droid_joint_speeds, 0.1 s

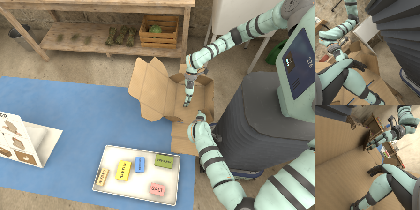R joints 27 31 -40 99 80 -74 -29, 405 -73 813, 16 1 -99, 1 100 1, 81, tips 14 -9 103, 18 90 104, 3 90 105. L joints 48 53 -73 110 98 -47 -24, 329 84 832, -8 -6 -99, 0 100 -6, 81, tips 13 10 103, 18 -90 104, 3 -90 105. Torso joints 300. Base. Camera 440 425 1616, 13 -47 -87, -99 -14 -7

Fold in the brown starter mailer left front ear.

[0.00, 0.00, 0.00, 0.00, 0.00, 0.00, 0.00, 0.00, 0.000, 0.000, 0.000, 0.000, 0.000, 0.000, 0.000, 0.000, 0.000, -0.20, 0.49, 0.22, 0.06, 0.36, 0.04, -0.70, 0.00, 0.000, 0.000, 0.000, 0.000, 0.000, 0.000, 0.000, 0.000, 0.000, 0.000, 0.000, 0.000, 0.00]
